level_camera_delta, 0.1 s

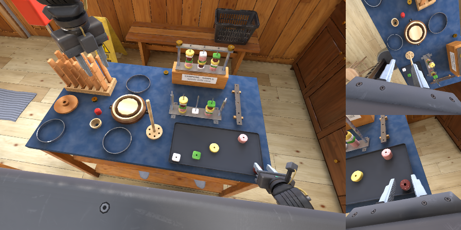R 374 693 175, 10 71 69, 99 1 -15, 41. L -227 335 378, 0 100 0, 71 0 70, 44. Base. Head 7 58. Camera 756, 0 85 53, 100 0 0

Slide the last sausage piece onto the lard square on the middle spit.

R500518500 L500500500 B500500500 E500500
